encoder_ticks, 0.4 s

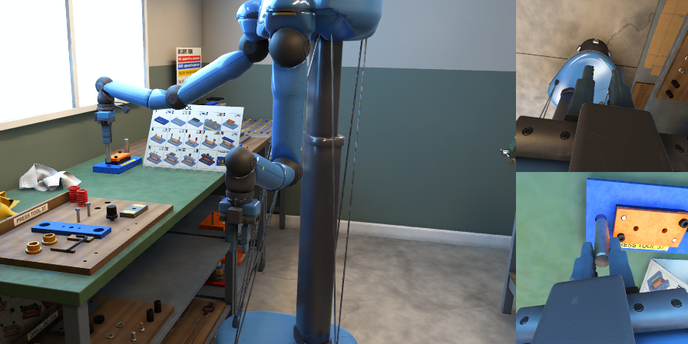R joints 29 51 51 0 -102 -17, 628 -518 986, 1 0 -100, -21 -98 0, 19. L joints 51 -7 120 0 -113 9, 269 449 879, 0 1 -100, 87 -50 0, 21. Torso joints 712. Base. Camera 516 1606 1376, -24 -94 -24, -97 24 2
2377,2632,2630,2052,885,1854,19,2630,1969,3414,2048,765,2148,21,712,0,0,2048

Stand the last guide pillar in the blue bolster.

2376,2630,2624,2051,895,1855,0,2630,1969,3414,2048,765,2148,21,712,0,0,2048
